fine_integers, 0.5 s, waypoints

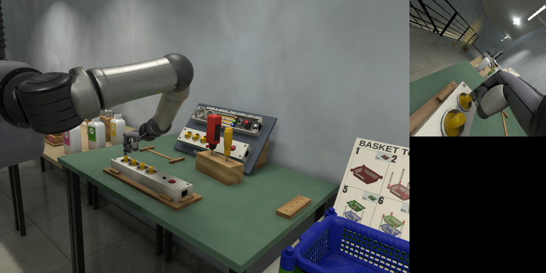R 497 36 81, -3 34 -94, 20 92 33, 0, tips 18 37 68, 14 40 105, 5 37 63, -8 34 55. Base. Camera -307 -666 433, 87 42 -26, 45 -89 5
49651,3649,8058,-2946,-30211,-5228,0,1790,3738,6773,1438,4045,10470,519,3677,6275,-831,3397,5539,0,0,0

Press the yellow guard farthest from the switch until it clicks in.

49647,3688,6624,-3146,-30250,-5271,0,1803,3790,6888,1484,3993,10444,530,3667,6338,-823,3408,5596,-31,0,-1
